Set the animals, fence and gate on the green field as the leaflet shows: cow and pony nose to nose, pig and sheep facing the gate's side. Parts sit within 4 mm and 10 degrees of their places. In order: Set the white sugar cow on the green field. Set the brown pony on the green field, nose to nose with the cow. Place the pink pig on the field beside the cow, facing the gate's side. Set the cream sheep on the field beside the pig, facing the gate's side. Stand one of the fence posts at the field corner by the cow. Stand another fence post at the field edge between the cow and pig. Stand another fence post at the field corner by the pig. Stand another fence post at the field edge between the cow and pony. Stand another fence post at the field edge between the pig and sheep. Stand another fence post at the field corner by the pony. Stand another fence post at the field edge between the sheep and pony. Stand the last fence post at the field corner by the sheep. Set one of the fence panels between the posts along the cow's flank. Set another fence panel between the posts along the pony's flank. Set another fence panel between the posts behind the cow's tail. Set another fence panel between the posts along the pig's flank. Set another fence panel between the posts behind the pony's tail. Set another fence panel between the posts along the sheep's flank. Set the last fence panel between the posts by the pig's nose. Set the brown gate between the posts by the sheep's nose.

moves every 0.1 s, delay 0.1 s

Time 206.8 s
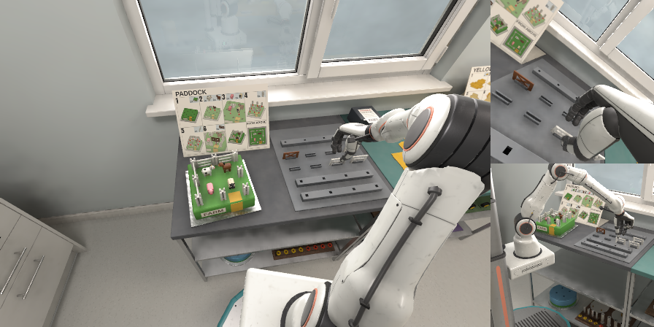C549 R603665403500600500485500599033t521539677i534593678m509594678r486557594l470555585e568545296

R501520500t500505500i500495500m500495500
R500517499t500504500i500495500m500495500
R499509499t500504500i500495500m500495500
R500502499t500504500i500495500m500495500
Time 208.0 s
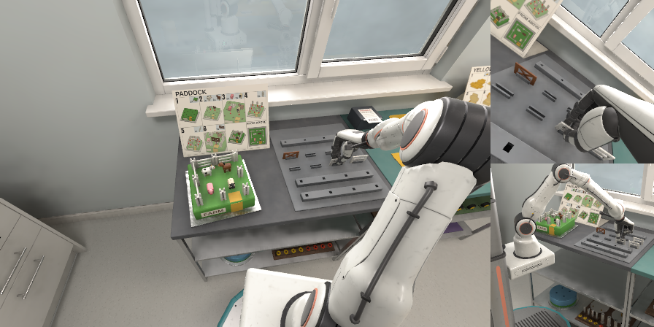C549 R603673403499600500484500599001t521553677i534575679m509575679r486557594l470555585e571548299

Rt501508497i499496498m499496497r500500496l500500496
Rt501510497i499495498m499495497l501501496
R500499499m500495498r500500496l501501496
Rr500500496l501501496
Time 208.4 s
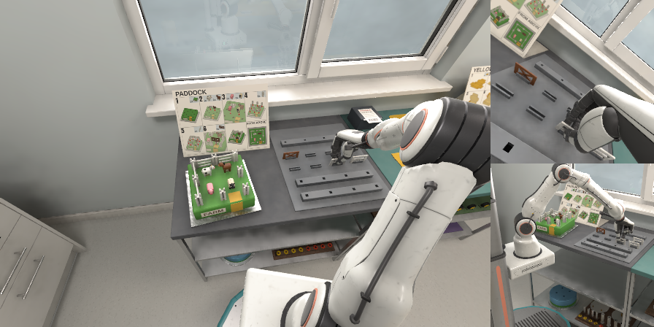C549 R603673403499600500484500599000t522554676i534574678m509574677r486557589l470556581e571548299

Rr500501496
Rr500501496l501501497
R500495499r500501496l500501497
R500487499
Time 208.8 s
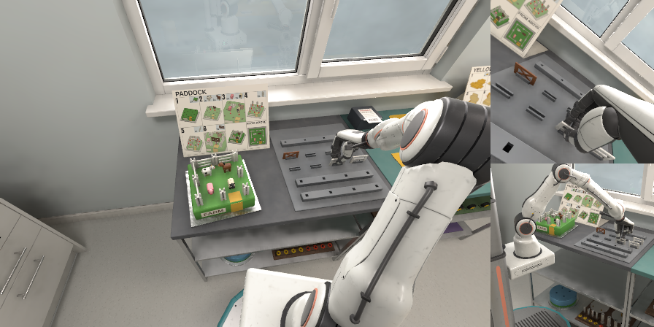C549 R603673403499600500484500599000t522554676i534574678m509574678r486558584l470557576e571548299

R495478498r500501496l500501497
R487471497500501499500
R474471495500504499500
R460477493501508499500r499502498l500501498
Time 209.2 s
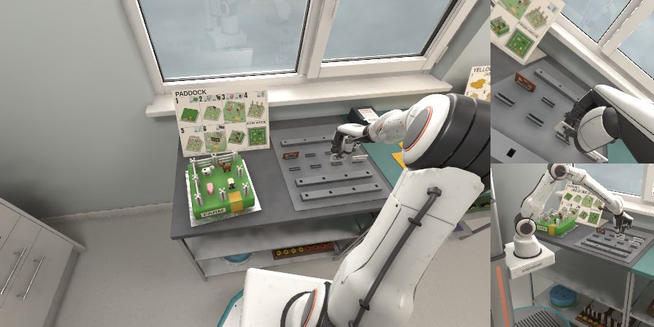C549 R598662402500600500487500599000t522554676i534574678m509574678r486559581l470558573e565542293

R456485493501511499500
R462490494500512499500
R470493495500511499500
R476495495500510499500
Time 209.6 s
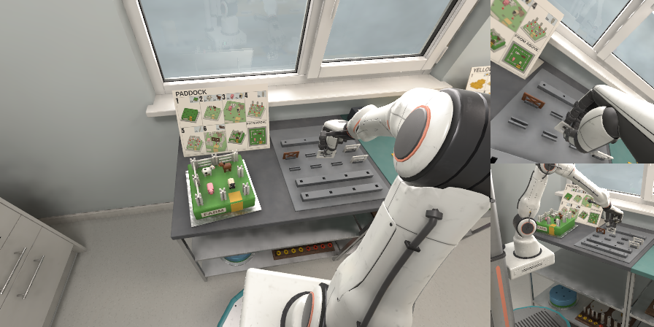C549 R582657400502600501505498600000t522554676i534574678m509574678r486560580l469559572e555536284

R481495496500508499500
R483495497500507500500
R484496497500507500500
R484496497500507500500
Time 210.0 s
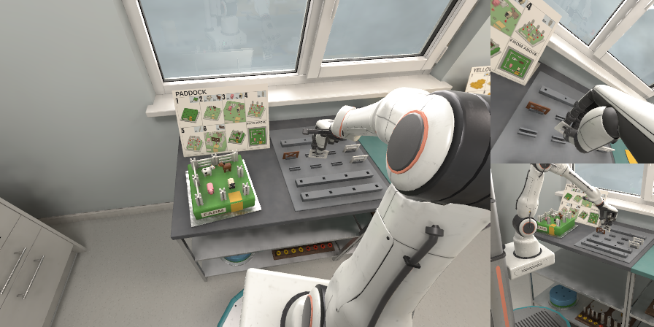C549 R574655398503600501517498599000t522554676i534574678m509574678r486560580l469559572e550534281

R483496497500507499500
R483495497500507499500
R484496497500507500500
R484496497500507499500
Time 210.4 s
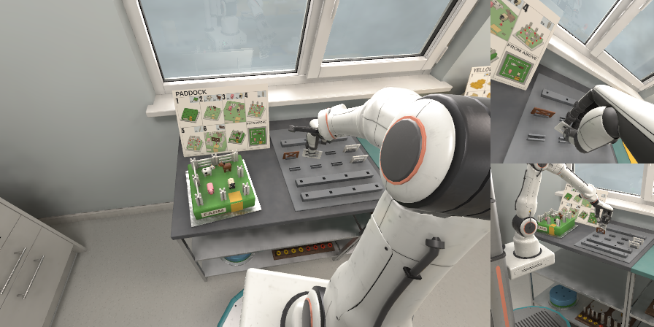C549 R567654398504600501527497596000t522554676i534574678m509574678r486560580l469559572e547533278

R480495496500509499500
R473494495500512499500
R469493494500514498500
R466492494500515498500
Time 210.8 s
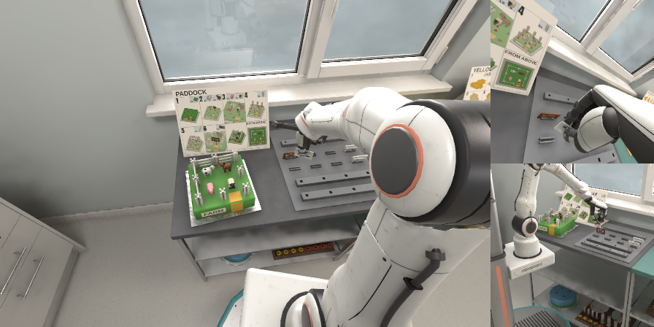C549 R558652396506600501541496591000t522554676i534574678m509574678r486560580l469559572e544533276

R465492495499516498500
R464492494499517498500
R463493494499516498500
R463493494498516498500
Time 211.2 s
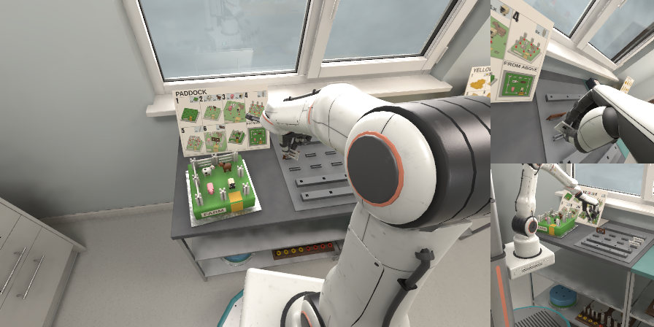C549 R543648394510600500562494578000t522554676i534574678m509574678r486560580l469559572e539533277

R465493494498516499500
R464493494498516499500
R465493494497516499500
R464493494497516499500
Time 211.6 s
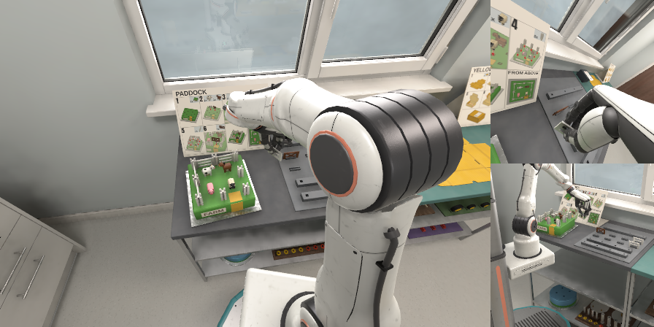C549 R525644391512599496581492558000t522554676i534574678m509574678r486561580l469559572e529537285

R464493494497516499500
R462493493497516499500
R460493493497515500500
R456493492497513500500
